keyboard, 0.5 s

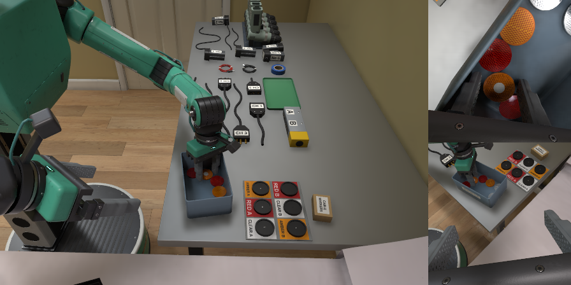R -170 395 333, 52 67 53, 76 -8 -65, 110. L -21 692 639, -3 99 -11, -80 -9 -59, 46. Camera 711, 0 67 74, 100 0 0

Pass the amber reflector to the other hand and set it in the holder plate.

L> x8
